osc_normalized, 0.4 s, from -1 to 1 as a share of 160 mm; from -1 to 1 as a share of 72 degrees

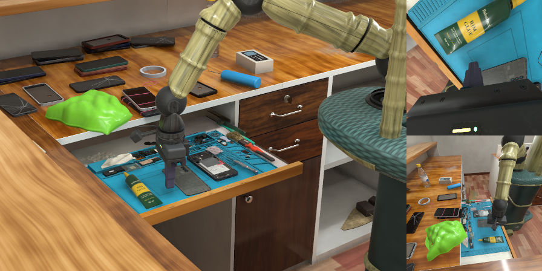R 360 458 29, 1 3 -100, 96 -26 0, 0. Camera -934 1242 869, 75 -51 -42, -56 -83 1

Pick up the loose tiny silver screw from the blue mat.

[0.001, 0.009, -0.072, -0.019, 0.004, 0.000, 1.00]
